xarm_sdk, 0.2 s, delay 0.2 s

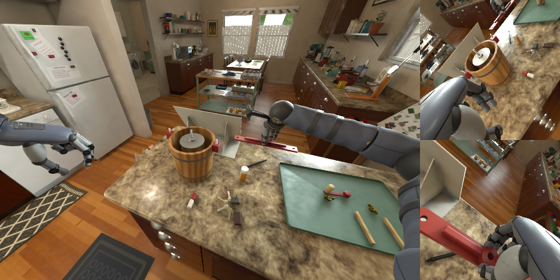R 614 -323 1114, 0 0 -100, 89 -45 0, 26, tips 15 27 124, 21 67 125, 4 69 126, -13 61 121, -27 64 109. L 419 299 1243, 0 0 -100, -62 78 0, 30, tips 15 -24 124, 24 -69 125, 6 -69 125, -10 -40 66, -21 -39 59. Base. Camera 137 -11 1511, 79 -10 -61, -12 -99 0
right.set_servo_cartesian([613.8, -322.6, 1114.0, -180.0, 0.3, 63.3])
right.set_gripper_position(227)
right.move_thumb(15.0, 27.0, 124.1)
right.move_index(20.7, 66.7, 125.3)
right.move_middle(4.2, 68.5, 125.5)
right.move_ring(-12.7, 61.4, 121.0)
right.move_little(-27.2, 64.1, 109.0)
left.set_servo_cartesian([419.2, 299.4, 1243.4, -180.0, 0.1, -141.7])
left.set_gripper_position(262)
left.move_thumb(15.0, -24.4, 124.3)
left.move_index(23.7, -69.0, 125.2)
left.move_middle(6.3, -68.9, 125.1)
left.move_ring(-9.6, -39.7, 66.4)
left.move_little(-21.5, -39.1, 59.3)
base.move(0.0, 0.0, 0.0)

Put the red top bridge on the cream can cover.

right.set_servo_cartesian([648.9, -216.9, 1141.7, -180.0, 0.2, 62.6])
right.set_gripper_position(93)
right.move_thumb(16.7, 57.6, 112.7)
right.move_index(20.2, 49.2, 119.8)
right.move_middle(4.9, 56.6, 121.4)
right.move_ring(-12.4, 59.3, 120.3)
left.set_servo_cartesian([418.8, 299.7, 1244.2, -179.9, 0.1, -141.7])
left.set_gripper_position(258)
left.move_thumb(15.3, -25.1, 124.3)
left.move_middle(5.5, -68.4, 124.3)
left.move_ring(-9.7, -40.2, 66.9)
left.move_little(-21.4, -39.2, 59.3)
base.move(0.2, 0.0, 0.0)
